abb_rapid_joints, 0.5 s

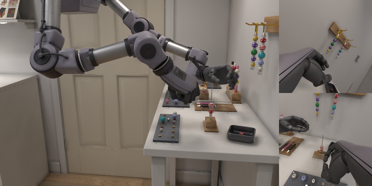R joints -2 27 108 39 -66 25, 482 -322 99, 0 44 -90, 99 -14 -7, 0, tips 15 36 109, 22 55 110, 5 44 69, -12 41 61, -27 39 55. L joints 42 -17 27 100 -43 -51, 619 -186 142, 0 -98 -19, -95 6 -29, 21, tips 15 -29 125, 22 -65 126, 5 -65 125, -12 -65 122, -32 -65 109. Torso joints 620. Base. Camera 481 -1140 338, -17 95 -25, 99 17 -2
T_ROB_R: MoveAbsJ [-1.7,26.7,108.4,38.9,-65.8,24.8], vmax, fine, tool0;
T_ROB_R: g_MoveTo 0.0;
T_ROB_R: Set_thumb [15.2,36.0,108.7];
T_ROB_R: Set_index [21.6,54.8,109.7];
T_ROB_R: Set_middle [5.0,43.7,68.5];
T_ROB_R: Set_ring [-11.5,41.2,60.9];
T_ROB_R: Set_little [-27.3,38.5,55.4];
T_ROB_L: MoveAbsJ [41.9,-17.5,27.0,100.4,-43.1,-50.9], vmax, fine, tool0;
T_ROB_L: g_MoveTo 20.7;
T_ROB_L: Set_thumb [15.3,-29.0,124.7];
T_ROB_L: Set_index [22.0,-64.8,125.5];
T_ROB_L: Set_middle [5.0,-64.7,125.4];
T_ROB_L: Set_ring [-12.4,-65.1,121.8];
T_ROB_L: Set_little [-31.9,-65.2,109.3];
Set_torso [620.5];
Set_base [0.0,0.0,0.0];

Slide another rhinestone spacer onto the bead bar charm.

T_ROB_R: MoveAbsJ [9.8,20.1,109.3,29.7,-77.8,32.1], vmax, fine, tool0;
T_ROB_R: Set_thumb [15.7,39.1,107.4];
T_ROB_R: Set_index [21.5,52.6,108.3];
T_ROB_R: Set_middle [5.0,43.7,68.9];
T_ROB_R: Set_ring [-11.4,40.7,61.6];
T_ROB_R: Set_little [-27.1,38.1,55.8];
T_ROB_L: MoveAbsJ [41.8,-17.5,27.2,100.2,-43.1,-50.8], vmax, fine, tool0;
T_ROB_L: g_MoveTo 20.4;
T_ROB_L: Set_thumb [15.3,-29.9,124.2];
T_ROB_L: Set_index [22.0,-64.7,125.1];
T_ROB_L: Set_middle [5.0,-64.8,125.4];
T_ROB_L: Set_ring [-12.6,-65.1,121.8];
T_ROB_L: Set_little [-31.8,-65.5,109.3];
Set_base [0.0,-0.1,0.0];
